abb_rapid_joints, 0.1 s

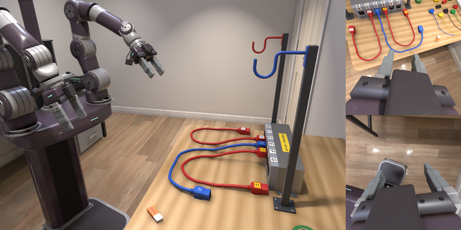R joints -6 -19 13 135 14 33 -34, 319 -131 237, 31 17 -94, 50 -87 1, 94. L joints 10 -19 7 128 36 24 -48, 415 198 344, 71 -11 -70, -17 -99 -1, 44. Torso joints 633. Base. Camera 1002 -553 540, -52 77 -37, 83 55 -3
T_ROB_R: MoveAbsJ [-6.5,-18.9,12.6,135.1,14.0,33.1,-34.1], vmax, fine, tool0;
T_ROB_R: g_MoveTo 94.0;
T_ROB_L: MoveAbsJ [10.0,-18.8,7.3,128.2,35.6,23.8,-47.8], vmax, fine, tool0;
T_ROB_L: g_MoveTo 44.0;
Set_torso [633.4];
Set_base [0.0,0.0,0.0];

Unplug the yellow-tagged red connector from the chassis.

T_ROB_R: MoveAbsJ [-6.6,-18.5,12.7,134.8,13.8,33.1,-33.9], vmax, fine, tool0;
T_ROB_L: MoveAbsJ [10.1,-18.4,7.4,127.9,35.8,23.8,-48.1], vmax, fine, tool0;
Set_base [39.5,12.3,3.2];
